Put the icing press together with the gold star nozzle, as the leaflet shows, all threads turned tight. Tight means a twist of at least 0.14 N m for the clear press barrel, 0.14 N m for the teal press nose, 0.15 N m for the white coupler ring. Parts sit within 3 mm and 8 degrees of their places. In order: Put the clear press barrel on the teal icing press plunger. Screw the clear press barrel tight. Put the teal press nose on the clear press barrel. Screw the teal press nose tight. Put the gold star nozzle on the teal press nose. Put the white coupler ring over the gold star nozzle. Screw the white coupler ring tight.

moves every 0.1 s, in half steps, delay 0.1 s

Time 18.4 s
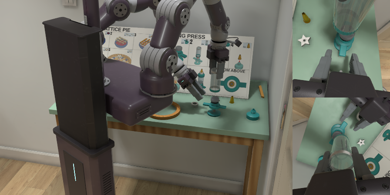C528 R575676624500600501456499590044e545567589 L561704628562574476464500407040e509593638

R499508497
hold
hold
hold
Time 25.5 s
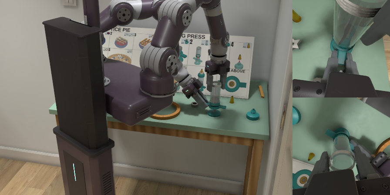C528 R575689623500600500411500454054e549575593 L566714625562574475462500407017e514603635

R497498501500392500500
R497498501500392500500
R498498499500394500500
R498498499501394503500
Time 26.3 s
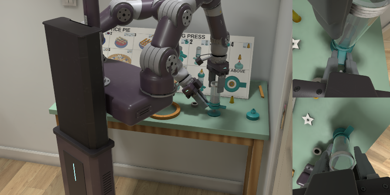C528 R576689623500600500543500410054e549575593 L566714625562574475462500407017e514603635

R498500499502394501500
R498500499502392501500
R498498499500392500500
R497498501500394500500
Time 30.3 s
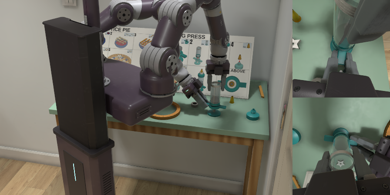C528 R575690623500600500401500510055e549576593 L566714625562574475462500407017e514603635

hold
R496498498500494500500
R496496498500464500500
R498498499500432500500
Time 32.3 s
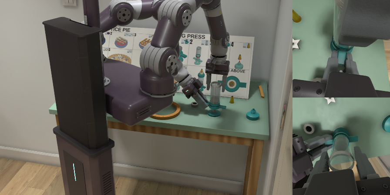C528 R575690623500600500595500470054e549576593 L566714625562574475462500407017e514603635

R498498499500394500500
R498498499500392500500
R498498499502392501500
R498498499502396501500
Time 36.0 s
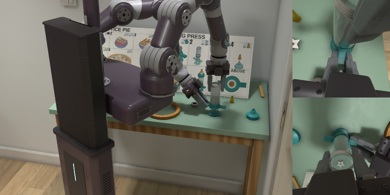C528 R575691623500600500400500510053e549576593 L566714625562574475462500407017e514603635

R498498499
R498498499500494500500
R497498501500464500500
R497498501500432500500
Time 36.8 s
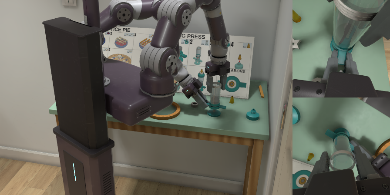C528 R575691623500600500407500463054e549576593 L566714625562574475462500407017e514603635

R498498499502392501500
R498498499502392501500
R497498501500392500500
R497498501500392500500
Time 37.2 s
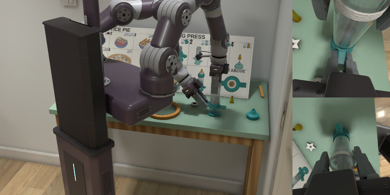C528 R576690623500600500464500407054e549576593 L566714625562574475462500407017e514603635

R496498498499392502500
R498498499500392500500
R498500499502392501500
R498498499502392501500
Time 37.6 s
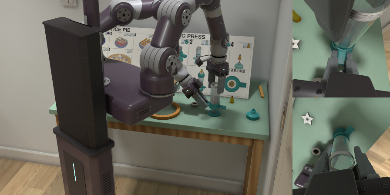C528 R575690623500600500554500416054e549576593 L566714625562574475462500407017e514603635

R498498499500392500500
R497498501500392500500
R496498500500392500500
R498498499500392500500
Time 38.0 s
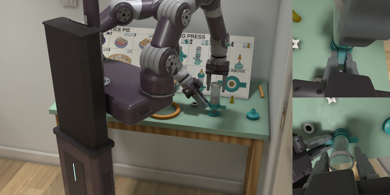C528 R575690623500600500598500483054e549577593 L566714625562574475462500407017e514603635

R498498499500392500500
R498498499502392501500
R498498499502394501500
R498500499500394500500
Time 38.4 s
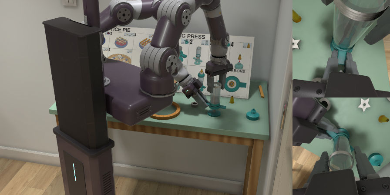C528 R575690623500600500579500561054e549577593 L566714625562574475462500407017e514603635

R496498498500404500500
R496498500500420500487
R498498499500452500500
hold
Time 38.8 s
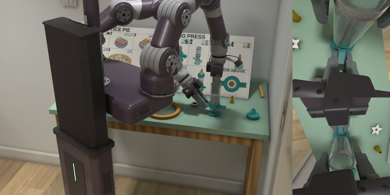C528 R575690623500600500519500598053e549577593 L566714625562574475462500407017e514603635

hold
R498498499501506498500
R498498499501536498500
R497498501500570500500
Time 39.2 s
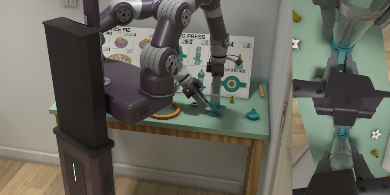C528 R575691623500600500513500599044e549577593 L566714625562574475462500407017e514603635

R499498502500592500500
R498498499498604499500
R498498499498610499500
R498498499499612497500
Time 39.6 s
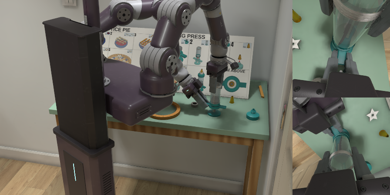C528 R575691623500600500571500571044e549577593 L566714625562574475462500407017e514603635

R498498499498610499500
R498498499500610500500
R498498499500610500500
R497498501498610499500
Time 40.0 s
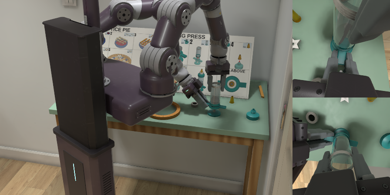C528 R575691623500600500600500494044e549577593 L566714625562574475462500407017e514603635

R497498501498612499500
R498498499500610500500
R498498499500610500500
R498498499500612500500
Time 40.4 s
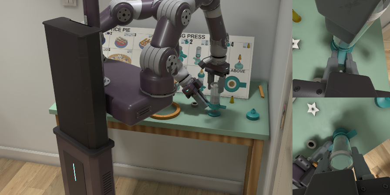C528 R575691623500600500562500421044e549577593 L566714625562574475462500407017e514603635

R498498499500610500500
R497498501498610499500
R497498501498610499500
R498498499500610500500
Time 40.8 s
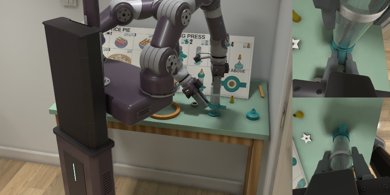C528 R575691623500600500481500402044e549577593 L566714625562574475462500407017e514603635

R498500499501610498500
R498498499500608500500
R498498499500596500500
R497498501498582499500
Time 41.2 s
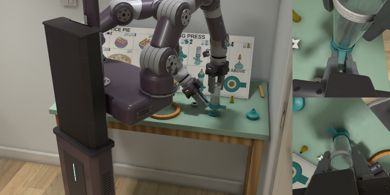C528 R575691623500600500415500448044e549577593 L566714625562575475462500407017e514603635

R497498501498566499500
R498498499500552500500
R498498499500540500500
R500498500500530500500
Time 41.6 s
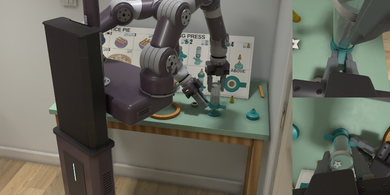C528 R575691623500600500400500493044e549577593 L566714625562574474462500408017e514603635

R499498502500520500500
hold
hold
R498498499500510500500
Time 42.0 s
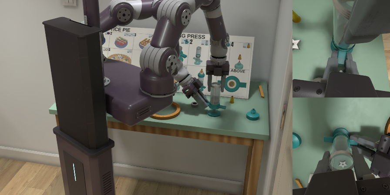C528 R575691623500600500401500511045e549577593 L566714625562574474461500408017e514603635

R498498499500518500500
R498498499500516500500
R498498499500512500500
R498498499500508500500
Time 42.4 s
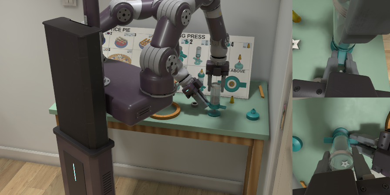C528 R575691623500600500402500519045e549577593 L566714625562574474462500408017e514603635

hold
hold
R498498499500500500518
hold
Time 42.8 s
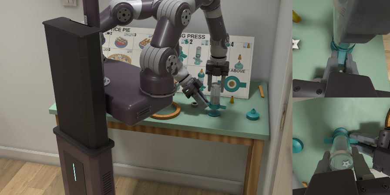C528 R575691623500600500403500523044e549577593 L566714625562574475462500408017e514603635

hold
hold
R497494501
R497474501
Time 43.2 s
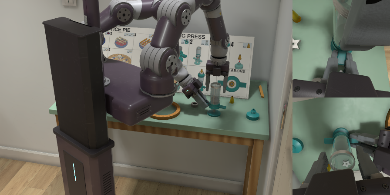C528 R575691623500600500403500523062e549577593 L566714625562574475462500407017e514603635

R500450500500498500514
R515432497503484495500
R538430494508466490500
R571456487510442482500
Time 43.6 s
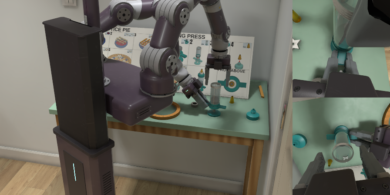C528 R577682623502600501402501518076e546571589 L566714625562574475462500407017e514603635

R602488481510422474500
R607520479503410474500
R599542477492402482500
R586562477483398493500
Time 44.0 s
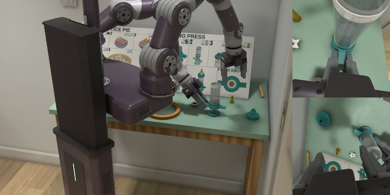C528 R594677620513599511405515474076e552571583 L566714625562574475462500407017e514603635

R572574478477400504500
R557584479478408511500
R544586483482422515500
R524576490490450510500
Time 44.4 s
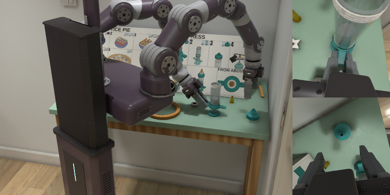C528 R613693615505600504457506410076e568589585 L566714625562574475462500407017e514603635

R506560494496478503500
R496532498
R496510500501498498500
hold
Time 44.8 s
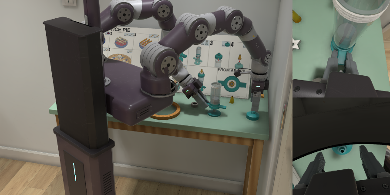C528 R617706613499600500479499402076e573602587 L566714625562574475462500407017e514603635

hold
R498508499
R497520496500502500500
R497528496
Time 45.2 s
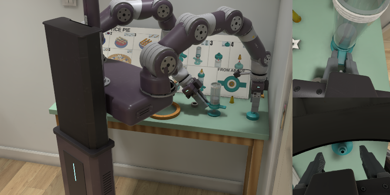C528 R617707614500600500480500402076e574603587 L566714625562574475462500407017e514603635

R498532499
R496536498
R496534498
R497526501
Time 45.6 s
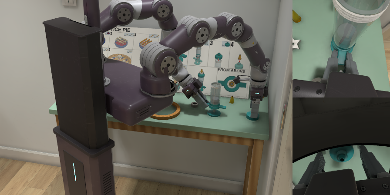C528 R617715613500600500479500402076e575609587 L566714625562574475462500407017e514603635

R497518501500500500474
hold
hold
hold
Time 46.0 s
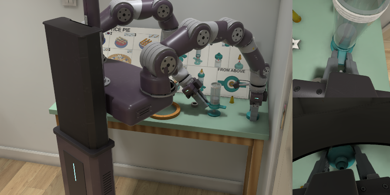C528 R617720613499600500479500402054e576613588 L566714625562574475462500407017e514603635

hold
R498498499501500498495
hold
hold
hold
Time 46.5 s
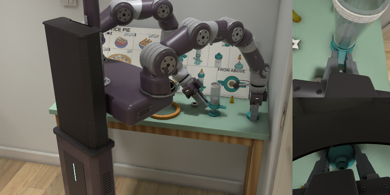C528 R617719613500600500479500402054e576612588 L566714625562574475462500407017e514603635

R497472501
R496444503498492499500
R489424503499458497500
R482418504503422495500
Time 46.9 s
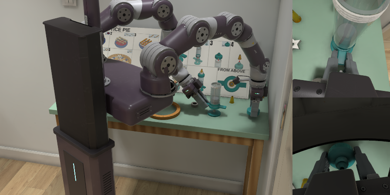C528 R617712613501600500486500401054e575607587 L566714625562574475462500407017e514603635

R476422507502400492500
R473428508501392489500
R470434509500390488500
R469438510497390489500
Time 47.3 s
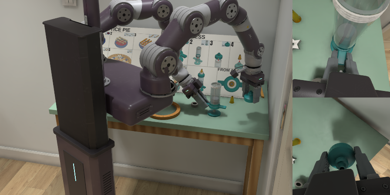C528 R612696614507600505557500418054e568591586 L566714625562574475462500407017e514603635

R467442509494390490500
R465444510493390492500
R462446511489388494500
R462450511489390494500
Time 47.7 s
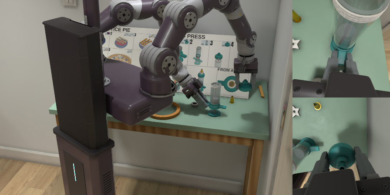C528 R605684617510599507599491488054e560579584 L566714625562574475462500407017e514603635

R457454511491390495500
R455456512491390495500
R450460511490390497500
R448466512488390500500
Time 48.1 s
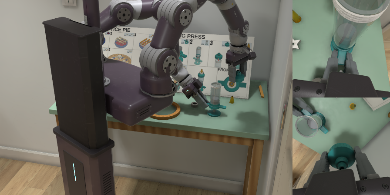C528 R596674619509599508574488566054e552570582 L566714625562574475462500407017e514603635

R439474515487388502500
R435486514488390505500
R435506514490390506500
R439526512492396507500
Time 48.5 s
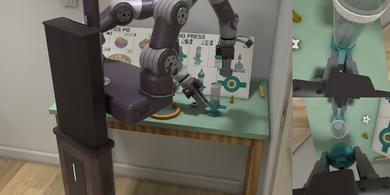C528 R583670622503600503499497600054e546566583 L566714625562574475462500407017e514603635

R458542506495424504500
R478548502499456502500
R493530501502480501500
R496508500
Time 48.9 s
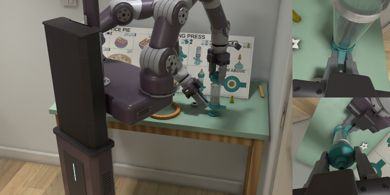C528 R575679623500600499451500587054e545570588 L566714625562574475462500407017e514603635

R498498499500500500500
hold
hold
R496502498
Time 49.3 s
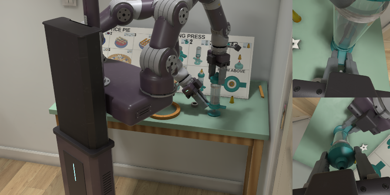C528 R576680623500600500450500587054e545570589 L566714625562574475462500407017e514603635

R496506498
R498510499
R498512499
R496514498
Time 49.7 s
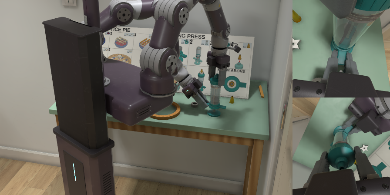C528 R575682623500600500450500587054e546571589 L566714625562574475462500407017e514603635

R496512500500506500500
R497506501500536500500
R498500499498570499500
R498500499499594497500
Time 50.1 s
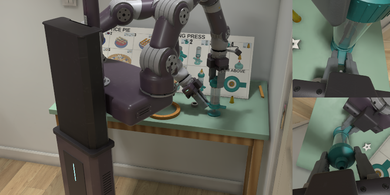C528 R575684623500600500461500592054e547573590 L566714625562574475462500407017e514603635

R498500499498608499500
R498500499498612499500
R498500499498612499500
R498500499498612499500
